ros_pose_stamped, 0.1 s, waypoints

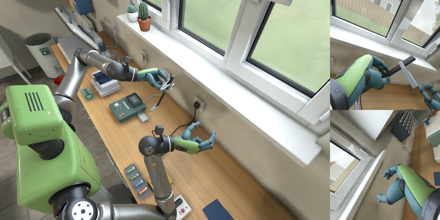R 562 -190 428, 96 29 -5, 28 -96 -6, 55, tips 15 12 124, 24 82 125, 7 82 125, -10 40 66, -22 39 59. L 527 46 474, 36 -81 -47, -93 -37 -7, 10, tips 15 -33 124, 24 -58 125, 5 -59 124, -10 -43 56, -22 -42 51. Camera 254 -420 981, 31 55 -77, 87 -50 0
right_pose: {position: {x: 0.5617, y: -0.1899, z: 0.4280}, orientation: {x: -0.721, y: -0.083, z: -0.678, w: 0.120}}
right_gripper: {position: 0.0548}
right_thumb: {thumb_x: 0.0147, thumb_y: 0.0118, thumb_z: 0.1242}
right_index: {index_x: 0.0239, index_y: 0.0817, index_z: 0.1252}
right_middle: {middle_x: 0.0066, middle_y: 0.0815, middle_z: 0.1249}
right_ring: {ring_x: -0.0099, ring_y: 0.0402, ring_z: 0.0658}
right_little: {little_x: -0.0216, little_y: 0.0394, little_z: 0.0594}
left_pose: {position: {x: 0.5269, y: 0.0460, z: 0.4739}, orientation: {x: 0.699, y: -0.496, z: 0.443, w: 0.262}}
left_gripper: {position: 0.0104}
left_thumb: {thumb_x: 0.0152, thumb_y: -0.0333, thumb_z: 0.1239}
left_index: {index_x: 0.0243, index_y: -0.0583, index_z: 0.1252}
left_middle: {middle_x: 0.0055, middle_y: -0.0592, middle_z: 0.1238}
left_ring: {ring_x: -0.0102, ring_y: -0.0434, ring_z: 0.0555}
left_little: {little_x: -0.0222, little_y: -0.0420, little_z: 0.0508}

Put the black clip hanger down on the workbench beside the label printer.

right_pose: {position: {x: 0.5638, y: -0.1991, z: 0.4280}, orientation: {x: -0.719, y: -0.085, z: -0.680, w: 0.116}}
right_gripper: {position: 0.0540}
right_thumb: {thumb_x: 0.0149, thumb_y: 0.0113, thumb_z: 0.1244}
right_index: {index_x: 0.0236, index_y: 0.0811, index_z: 0.1254}
right_middle: {middle_x: 0.0062, middle_y: 0.0814, middle_z: 0.1250}
right_ring: {ring_x: -0.0099, ring_y: 0.0403, ring_z: 0.0657}
right_little: {little_x: -0.0214, little_y: 0.0394, little_z: 0.0594}
left_pose: {position: {x: 0.5127, y: 0.0461, z: 0.4506}, orientation: {x: 0.713, y: -0.518, z: 0.408, w: 0.240}}
left_gripper: {position: 0.0004}
left_thumb: {thumb_x: 0.0186, thumb_y: -0.0564, thumb_z: 0.1148}
left_index: {index_x: 0.0216, index_y: -0.0460, index_z: 0.1202}
left_middle: {middle_x: 0.0052, middle_y: -0.0507, middle_z: 0.1204}
left_ring: {ring_x: -0.0105, ring_y: -0.0428, ring_z: 0.0557}
left_little: {little_x: -0.0219, little_y: -0.0421, little_z: 0.0509}
